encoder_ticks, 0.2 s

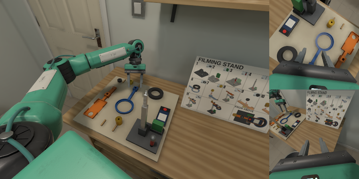R joints 60 98 -53 140 -81 40 -1, 442 -290 274, 55 56 -62, 71 -71 0, 36. L joints 72 53 -70 83 -79 106 -117, 582 358 124, -35 -23 -91, -53 85 -1, 56. Torso joints 603. Base. Head 34 42. Camera 123 46 600, 61 42 -68, 56 -83 0
2727,3159,1448,3646,1126,2500,2035,36,2868,2651,1256,2989,1148,3255,718,56,603,0,0,2048,2438,2530

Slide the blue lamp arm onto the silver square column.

2727,3159,1448,3646,1127,2502,2034,36,2892,2644,1232,2985,1078,3232,635,56,602,0,0,2048,2438,2530
